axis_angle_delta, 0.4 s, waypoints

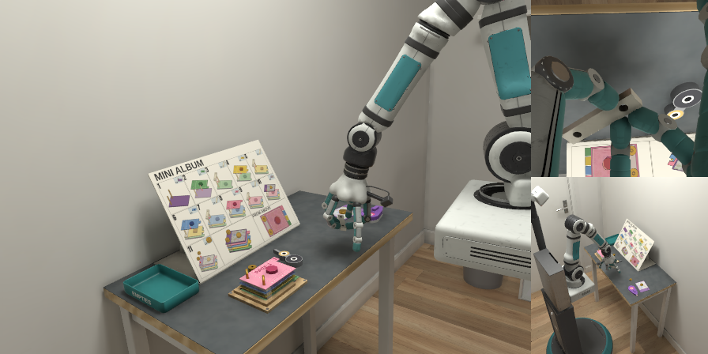R 428 83 879, 23 6 -97, 83 51 23, 15, tips 0 -15 133, 89 -29 145, 9 13 133, -8 13 132, -90 -29 145. Base. Camera -28 1002 1339, 58 -76 -29, -81 -58 -7

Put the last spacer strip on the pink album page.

position: 2.0 9.6 0.0; rotation: 0.00 -0.24 0.97 22.5; gripper: 0.0; thumb: 0.0 0.5 -0.4; index: 0.0 0.0 0.0; middle: 0.0 -0.6 -0.3; ring: 0.0 -0.6 -0.3; little: 0.0 -0.1 -0.1
base: 0.0 0.0 0.0
